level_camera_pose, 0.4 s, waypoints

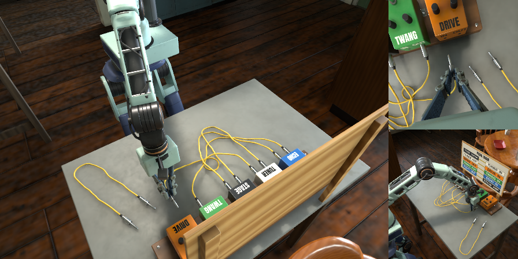R -94 709 385, 9 99 -14, -85 0 -53, 12. Base. Camera 769, -2 75 66, 100 2 0
R477677346509599486415500447012 B500500500

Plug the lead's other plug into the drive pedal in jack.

R480677339510598485416500446000
